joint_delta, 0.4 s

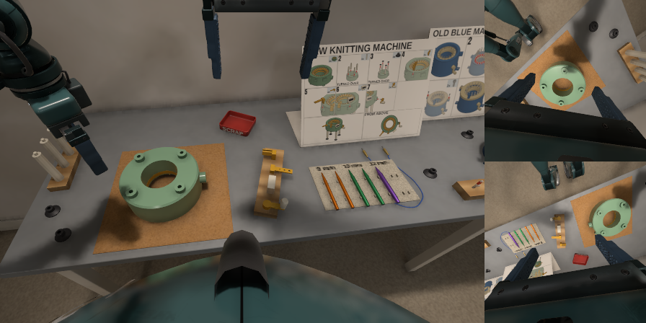R joints 120 18 -92 89 -61 97 -107, 416 -26 394, 0 0 -100, 0 100 0, 110. L joints 72 60 -57 115 -90 110 7, 399 279 253, -1 0 -100, 71 70 -1, 110. Torso joints 410. Base. Head 0 49. Camera 107 0 552, 66 0 -75, 0 -100 0

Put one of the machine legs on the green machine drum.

R500501500501500500500500 L500499500501500500501500 B535555500
